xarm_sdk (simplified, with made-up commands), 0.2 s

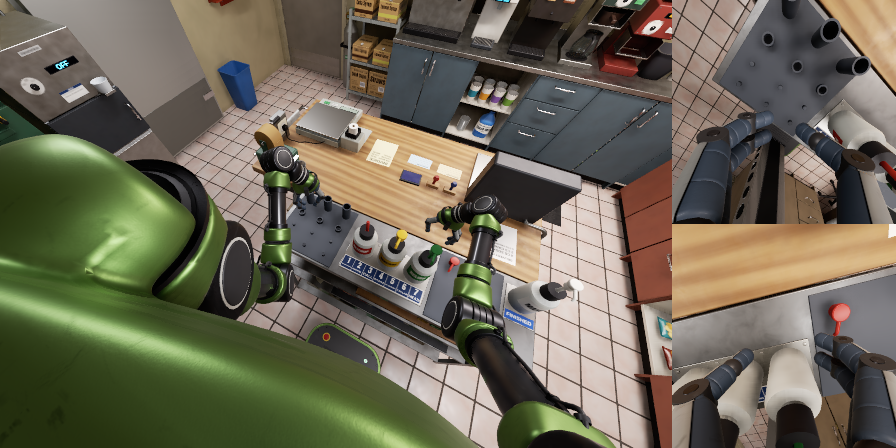R 646 -124 152, -1 -3 -100, -12 -99 3, 67, tips 0 -43 145, 12 41 147, -12 41 147. L 477 357 245, 0 0 -100, 59 -81 0, 24, tips 0 22 145, 12 -19 147, -12 -21 147. Base. Camera 94 33 933, 44 24 -86, 48 -88 0
right.set_servo_cartesian([645.7, -124.2, 152.0, 178.3, 0.2, -6.6])
right.set_gripper_position(448)
right.move_thumb(0.0, -42.5, 145.2)
right.move_index(11.5, 41.2, 146.6)
right.move_middle(-11.5, 41.0, 146.5)
left.set_servo_cartesian([477.4, 356.7, 244.6, -179.9, 0.1, 35.9])
left.set_gripper_position(165)
left.move_thumb(0.0, 21.6, 145.1)
left.move_index(11.5, -19.5, 146.7)
left.move_middle(-11.5, -20.6, 146.6)
base.move(0.0, 0.0, 0.0)

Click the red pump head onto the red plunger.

right.set_servo_cartesian([648.6, -183.3, 115.2, 177.6, -0.1, -7.1])
right.move_thumb(0.0, -42.0, 145.2)
right.move_index(11.5, 41.8, 146.6)
left.set_servo_cartesian([477.2, 356.6, 244.7, -179.9, 0.1, 35.9])
left.set_gripper_position(166)
left.move_index(11.5, -19.3, 146.7)
left.move_middle(-11.5, -20.5, 146.5)
base.move(0.0, 0.2, 0.0)
